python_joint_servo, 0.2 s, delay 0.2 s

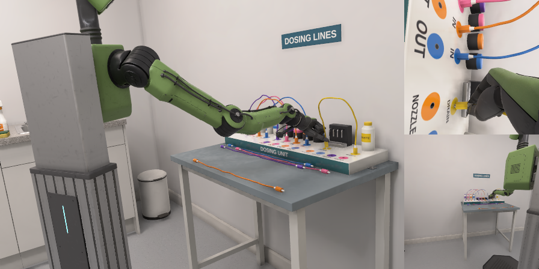R joints 36 35 50 -34 -30, 636 -610 882, 10 -77 -63, 99 10 4, 0, tips 12 46 123, 16 59 126, 7 44 63, -10 42 56. Torso joints 695. Base. Camera -778 -853 1220, 85 49 -19, 48 -87 -9
arm.servo_j([0.626, 0.612, 0.869, -0.599, -0.528])
arm.gripper.move(0.000)
arm.move_thumb(0.012, 0.046, 0.123)
arm.move_index(0.016, 0.059, 0.126)
arm.move_middle(0.007, 0.044, 0.063)
arm.move_ring(-0.010, 0.042, 0.056)
torso.move(0.695)
base.move(0.000, 0.000, 0.000)

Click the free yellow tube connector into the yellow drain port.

arm.servo_j([0.629, 0.605, 0.800, -0.577, -0.539])
arm.move_thumb(0.019, 0.074, 0.108)
arm.move_index(0.023, 0.024, 0.107)
torso.move(0.694)
